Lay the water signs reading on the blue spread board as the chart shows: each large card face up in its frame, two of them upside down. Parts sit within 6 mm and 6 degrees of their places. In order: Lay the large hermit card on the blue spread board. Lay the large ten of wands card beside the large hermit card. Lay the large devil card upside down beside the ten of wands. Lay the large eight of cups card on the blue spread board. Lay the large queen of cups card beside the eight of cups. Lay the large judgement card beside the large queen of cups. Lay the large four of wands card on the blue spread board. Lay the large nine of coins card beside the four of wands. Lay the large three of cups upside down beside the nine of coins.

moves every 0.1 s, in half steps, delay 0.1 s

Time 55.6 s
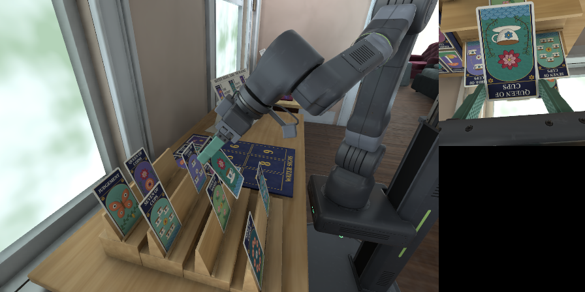C529 R495558356444582515472499404080e603488394

R513540593490502469500
R511544595492502469500
R509546595494502471500
R507548591494502471500
R507546587492502473500
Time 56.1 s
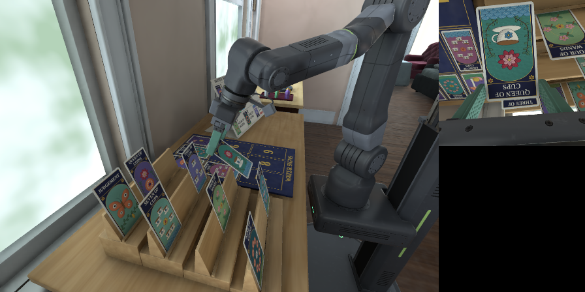C529 R498570381470595508471499404080e600488400

R504540573494502479500
R504528554497500486500
R502514528499500492500
R501504510
hold
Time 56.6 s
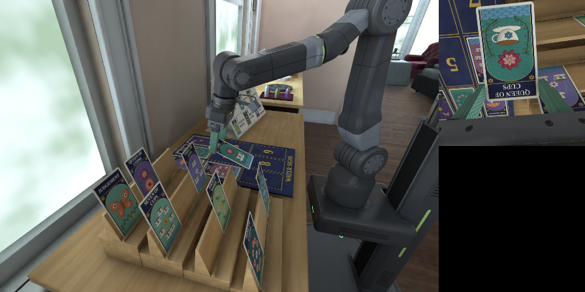C529 R499579398487599503470499405080e593489402

hold
R503510518498500494500
R503522538497500488500
R501536560495502482500
R500544574494502477500
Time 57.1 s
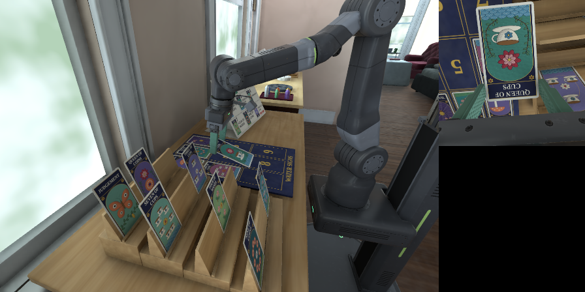C529 R499583404493600502470499405080e590490403

R500550582494500477500
R500552582494500479500
R500554580495502482500
R498554578497502484500
R496552572497500488500
